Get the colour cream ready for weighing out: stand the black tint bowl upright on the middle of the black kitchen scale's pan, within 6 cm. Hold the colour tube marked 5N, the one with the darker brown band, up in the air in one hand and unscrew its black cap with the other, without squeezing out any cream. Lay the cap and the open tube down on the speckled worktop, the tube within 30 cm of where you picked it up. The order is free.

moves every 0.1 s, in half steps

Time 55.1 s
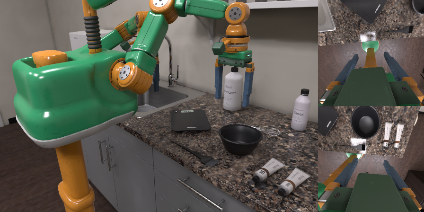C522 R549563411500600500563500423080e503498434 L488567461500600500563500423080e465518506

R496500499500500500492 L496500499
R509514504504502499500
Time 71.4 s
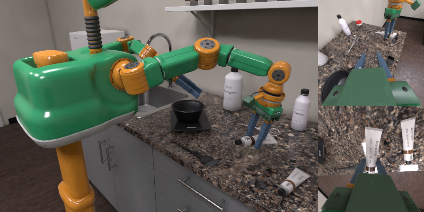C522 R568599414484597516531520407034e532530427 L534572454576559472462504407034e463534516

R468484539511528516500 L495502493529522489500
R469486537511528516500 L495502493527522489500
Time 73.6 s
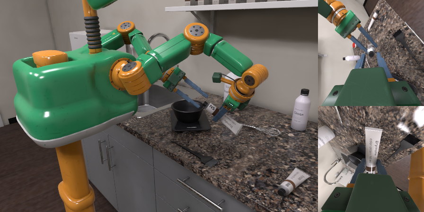C522 R548588444475575562442540429034e526520434 L536577446575559472435575486034e467520504

L517514487522516492500
L509510496513508496500
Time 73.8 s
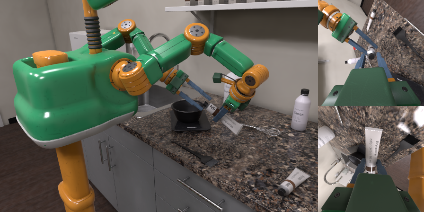C522 R548588443475575562442540429034e526521434 L538579444575560472437577495034e468518500

hold
hold
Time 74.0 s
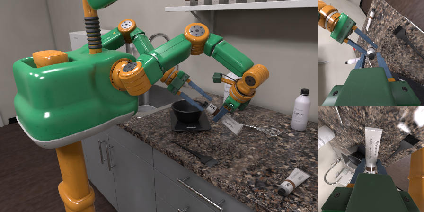C522 R548588444475575562442540429034e525521434 L538579445575560472437577495034e469518499

L494498501500500498492
hold
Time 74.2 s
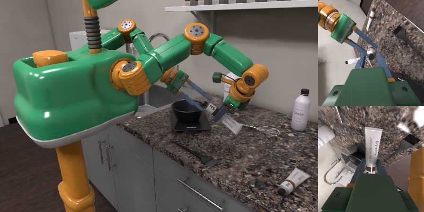C522 R548588444475575562443540429034e525520434 L538579445575560473437578496026e469518499

hold
L498500500500500500492
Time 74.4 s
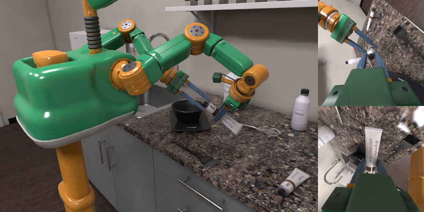C522 R548588444475575562443540429034e526521434 L538579445575560473437578496018e469518499

hold
L496498501500500500492
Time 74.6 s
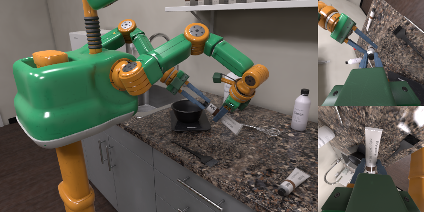C522 R548588444475575562442540429034e526521434 L538579445575560473437577496016e469518499

L496498501
R496500499500500498500
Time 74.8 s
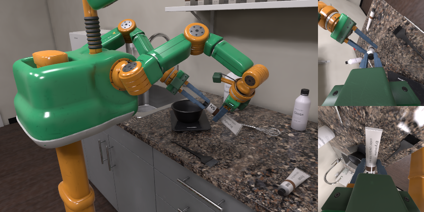C522 R548588444475575562442540429034e526521434 L538579445575560473437577496016e469518499

R496500499
L498500500500500500493
hold
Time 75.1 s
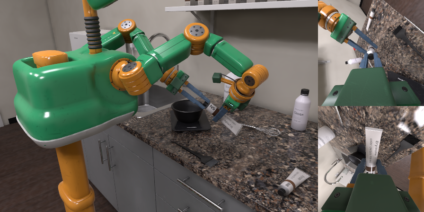C522 R548588444476575562442540429034e525520434 L538579445575560472437577496016e469518499

hold
L496500501465474512500
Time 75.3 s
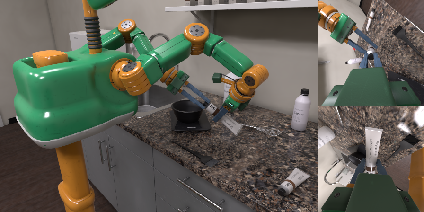C522 R548588444476575562442540429034e525520434 L538579445575560473437577496016e469518499

L495500503432448524500
L497502504421438530500
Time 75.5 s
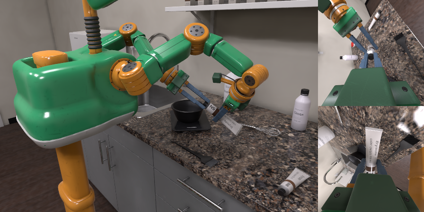C522 R548588444475575562443540429034e525520434 L538579444575560472434567466016e469523502

L497502504421436532500
L496502501421436530500
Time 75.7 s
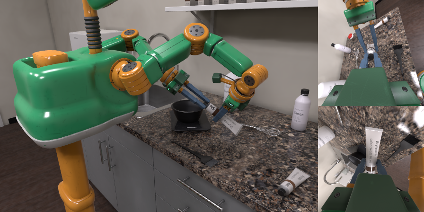C522 R548588444476575562443540429034e525520434 L538579445575560472440545434016e470528505

L496502501425440528500
R498498500 L496504501452462517500
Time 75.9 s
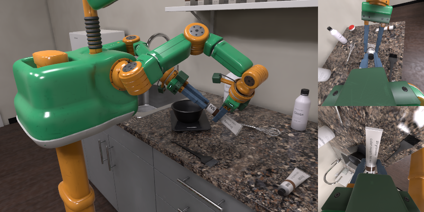C522 R548588444476575562443540429034e525521434 L538579445575560472454518413016e470534507

L496502501482486507500
hold
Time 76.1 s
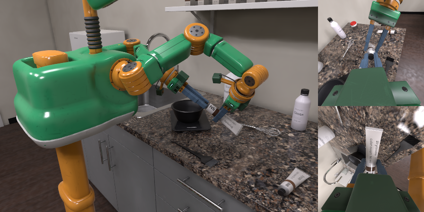C522 R548588444476575562443540429034e525521434 L538579445576559472459509409016e470536507

hold
R496498499500502500509 L496502499469474512509
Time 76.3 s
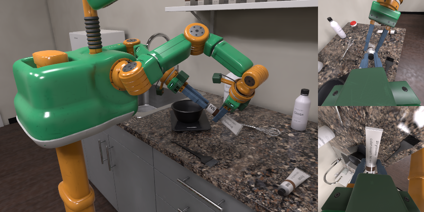C522 R548588444476575562443540429034e526521434 L538579445575559472459509409016e470536507

L496502499436448524500
R498498500 L496504501421436530500
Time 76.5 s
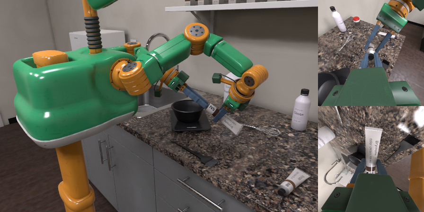C522 R548588444476575562442540429034e525521434 L538579444575560472477485404016e470541507

L496502501421436530500
L496502501419436529500
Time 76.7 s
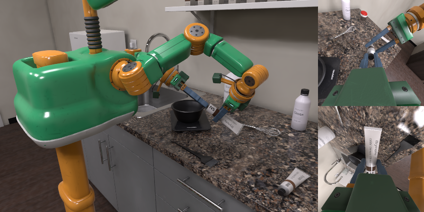C522 R548588444476575562442540429034e526521434 L538579445575560472502456410017e470546507

L496502501419436529500
L496502501421436530500
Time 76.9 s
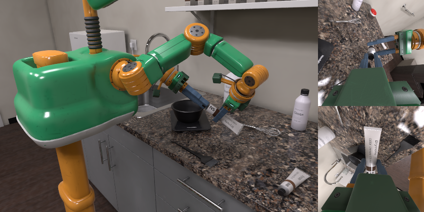C522 R548588444476575562442540429034e526521434 L538579445575560472527433431017e470552507

L496502501421436530500
L496502499423436530500
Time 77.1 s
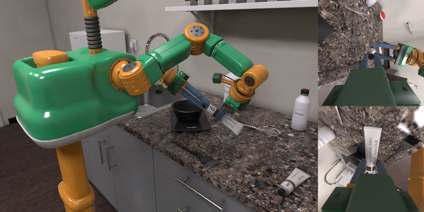C522 R548588444476575562442540429034e526521434 L538579445575559472548421463017e469558505

L496504499423436530500
R498498500 L496504499423436530500
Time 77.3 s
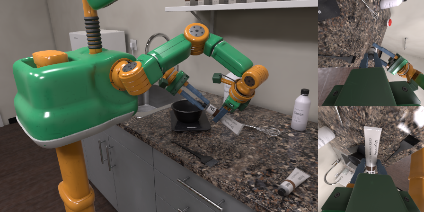C522 R548588444476575562442540429034e526521434 L538579445575560472562421499017e468563502

L496502499421434530500e493538472
L496500499421436530500e495520483
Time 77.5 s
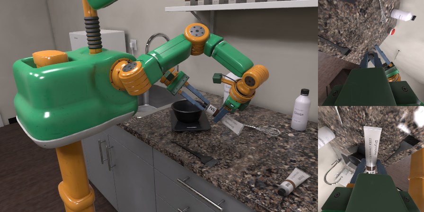C522 R549588444476575562442540429034e526521434 L538579445575560472566434536017e468567499

L496500499421436528500e499506494
L496500499421436528500e501502496
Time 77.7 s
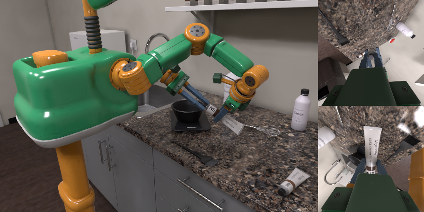C522 R549588444476575562442540429034e526521434 L538579445575560472560456567017e467568499

L496500499421434530500e501502496
R496500499 L496500499421436530500e502496498
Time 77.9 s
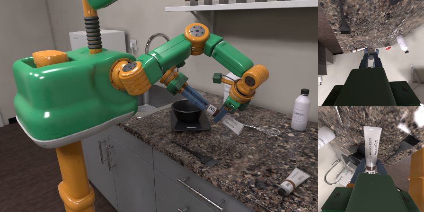C522 R549588444476575562442540429034e526521434 L538579445575560472544486589017e467569498

L496500499421436530500e502496500
R498500500 L498498500421434530500e500500500
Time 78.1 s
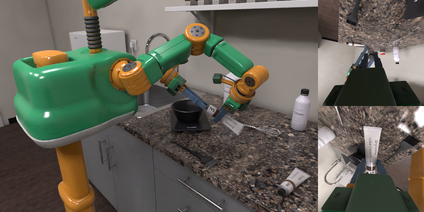C522 R549589443476575562442540429034e526521434 L538579445575560472523517596016e467568498

L498498502421434528500e501502496
L498500502421434528500e500502498
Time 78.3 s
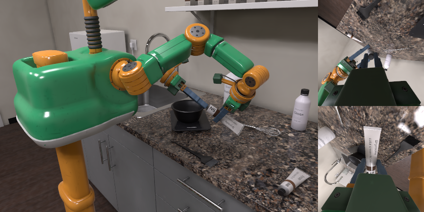C522 R549589444476575562442540429034e526521434 L538579444575560472497546589017e467569498

L496500501421434530500e502496500
L496500501421432532500e502494500
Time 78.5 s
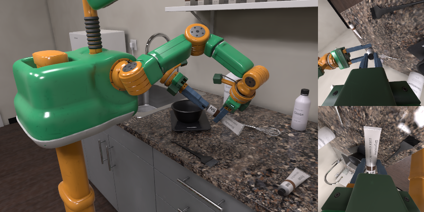C522 R549589444476575562442540429034e526521434 L538579444575559471472568568017e467569498

L496500501421434530500e502498498
L498500502421434530500e501502496
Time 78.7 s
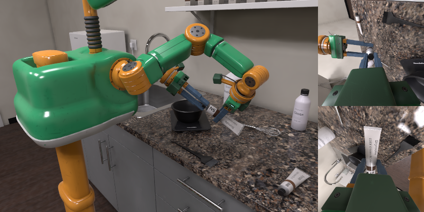C522 R549589444476575562442540429034e526521434 L538579444575559472452579537017e467569498

L496500501421434532500e498510487
R498498500 L496502499421434532500
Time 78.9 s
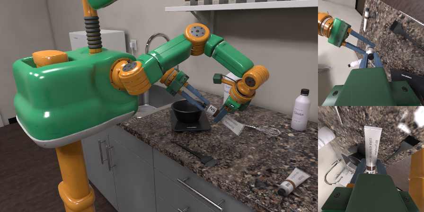C522 R549589444476575562442540429034e526521434 L538579445575560472438578500016e467570497

L494502499427440529500
L489496502454462518500
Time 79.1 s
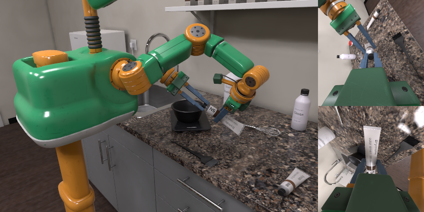C522 R549589443476575562442540429034e526521434 L538579445575560472434566464016e466574493

L483490505
R496498501500500500509 L476482508502500498500
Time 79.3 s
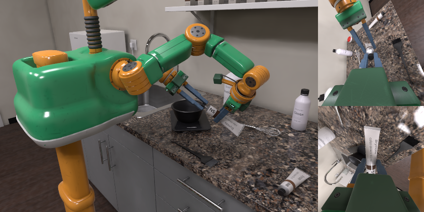C522 R549589443476575562442540429033e526521434 L537578445575560472435561456016e465575492

L474480509507506497500
L482486507507506497500
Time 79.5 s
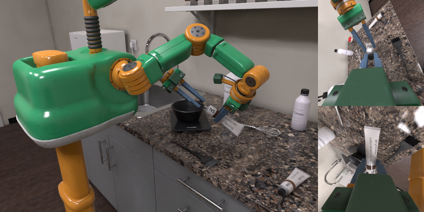C522 R549589443476575562442540429033e526521434 L534576446575560472435563458016e465574494

L491496502
hold
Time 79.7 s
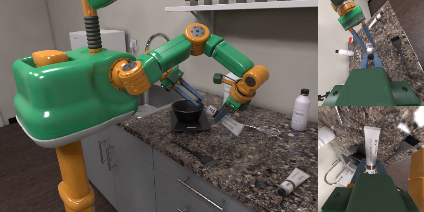C522 R549589444476575562442540429033e526521434 L534575446575560472434564460016e465574494

hold
hold
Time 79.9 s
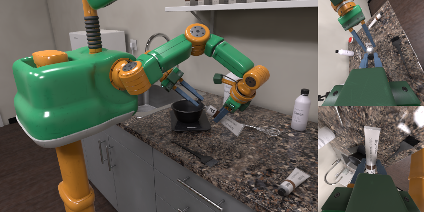C522 R549589443476575562442540429033e526521434 L534576446575560472434564460016e465574494

hold
hold
Re502492488
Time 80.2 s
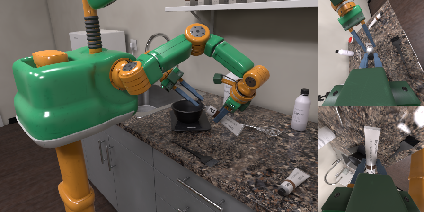C522 R549589443476575562442540429033e526521434 L534575446575560472434564460016e465574494

Re502484480
R498504500496498497500 L489506506501500504500
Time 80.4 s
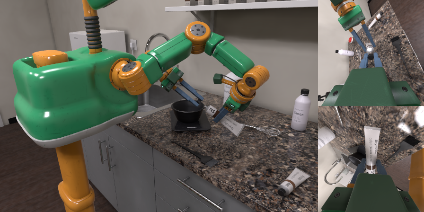C522 R549589444476575562442540429033e526519432 L534576446575560472434564460016e465574494

R496514497485494491500 L469524523507502518500
R496524497476492487500 L450540537513506527500
